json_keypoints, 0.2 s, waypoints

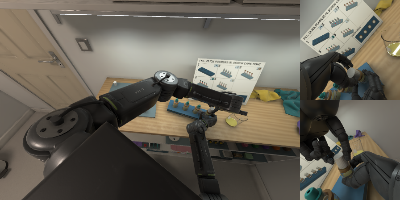R 598 -69 906, 84 29 -45, 32 -95 0, 29, tips 13 18 104, 20 59 105, 5 59 105, -9 36 47, -18 35 42. L 600 -68 960, -1 0 -100, -95 -31 1, 32, tips 13 -18 105, 20 -62 105, 5 -62 105, -8 -34 55, -18 -33 50. Base. Head 36 52. Camera 115 44 1474, 49 36 -79, 59 -81 0
{"right": {"points": [497.0, -103.5, 960.8, 590.6, -46.2, 906.5, 606.0, -92.2, 906.3], "thumb": [13.1, 17.9, 104.3], "index": [19.5, 58.9, 105.0], "middle": [5.5, 59.2, 105.0], "ring": [-8.8, 35.8, 46.8], "little": [-18.3, 35.3, 42.4]}, "left": {"points": [601.2, -67.8, 1080.3, 575.8, -76.0, 960.5, 625.0, -60.0, 960.2], "thumb": [12.8, -17.5, 104.6], "index": [19.6, -61.9, 105.4], "middle": [5.4, -61.8, 105.3], "ring": [-8.3, -33.9, 55.1], "little": [-18.1, -32.6, 50.0]}, "base": [0.0, 0.0, 0.000], "head": [0.626, 0.910]}

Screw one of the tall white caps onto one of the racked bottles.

{"right": {"points": [497.1, -103.7, 960.7, 593.0, -53.5, 906.3, 603.8, -85.6, 906.2], "thumb": [15.3, 47.7, 93.5], "index": [18.7, 45.2, 101.1], "middle": [4.5, 45.1, 100.0], "ring": [-9.0, 36.0, 46.5], "little": [-18.0, 35.3, 42.4]}, "left": {"points": [601.1, -68.0, 1080.6, 580.0, -74.3, 960.7, 620.4, -62.0, 960.4], "thumb": [12.8, -22.4, 104.6], "index": [19.6, -57.1, 105.4], "middle": [5.4, -56.9, 105.3], "ring": [-8.3, -33.8, 55.2], "little": [-17.8, -33.1, 49.8]}, "base": [-0.1, -0.1, 0.000]}
